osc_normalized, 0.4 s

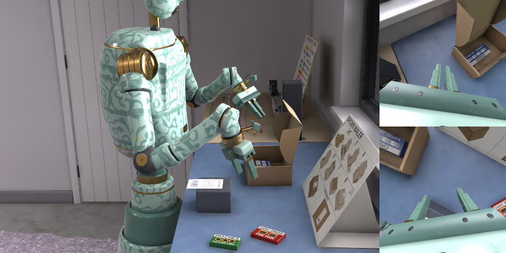R 426 -284 106, 27 22 -94, 74 -67 6, 67. L 418 203 169, 64 -27 -72, -54 -83 -17, 10. Base. Camera 638 -1770 702, -25 93 -28, 97 24 -4

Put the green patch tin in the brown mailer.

[-0.055, -0.713, -0.019, 0.018, 0.032, -0.607, -0.21, 0.000, 0.000, 0.000, 0.000, 0.000, 0.000, 0.82, 0.000, 0.000, 0.000]
